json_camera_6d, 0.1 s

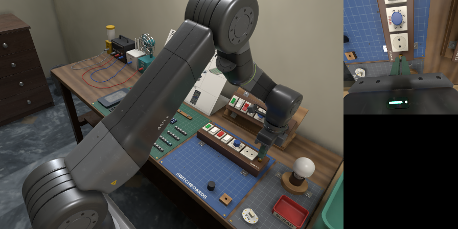R 316 136 808, -4 78 63, 71 -42 57, 5. Base. Camera 679, 4 -78 -63
{"arm": {"position": [0.316, 0.136, 0.808], "rotation": [-0.703, -0.469, 0.535, 0.710, -0.418, 0.567], "gripper": 0.005}, "base": [0.000, 0.000, 0.000]}

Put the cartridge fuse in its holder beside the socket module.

{"arm": {"position": [0.315, 0.146, 0.815], "rotation": [-0.703, -0.469, 0.535, 0.710, -0.417, 0.567], "gripper": 0.006}, "base": [0.000, 0.000, 0.000]}
